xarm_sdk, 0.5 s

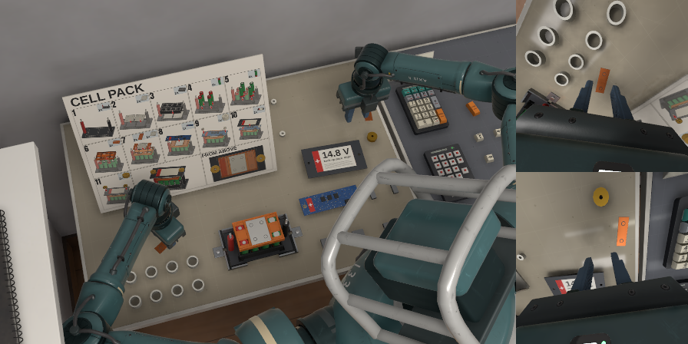R 536 -272 853, -1 0 -100, -16 -99 0, 33. L 462 264 842, 0 0 -100, 94 33 0, 33. Base. Camera -48 318 2144, 39 -21 -90, -46 -89 2
right.set_servo_cartesian([536.4, -271.6, 853.4, 180.0, 0.4, -9.1])
right.set_gripper_position(255)
left.set_servo_cartesian([461.8, 264.3, 842.0, -179.9, -0.2, 109.5])
left.set_gripper_position(257)
base.move(0.0, 0.0, 0.0)

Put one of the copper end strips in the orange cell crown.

right.set_servo_cartesian([552.6, -325.5, 842.4, 179.7, 0.3, -21.4])
left.set_servo_cartesian([461.8, 264.2, 841.9, -179.8, -0.2, 109.5])
base.move(-0.2, 0.0, 0.0)
